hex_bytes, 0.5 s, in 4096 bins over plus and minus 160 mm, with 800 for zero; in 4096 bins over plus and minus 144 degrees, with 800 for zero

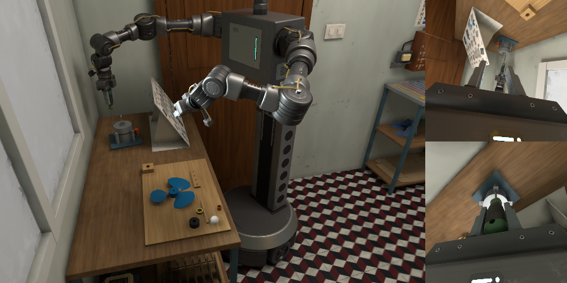R -530 618 1436, 0 100 0, 19 0 98, 33. L -125 515 1070, -45 62 64, -82 0 -57, 40. Base. Camera 842, -1 52 86, 100 2 0

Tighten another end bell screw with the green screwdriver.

8147E6802800802B8BD24800800800800800800A20800800800
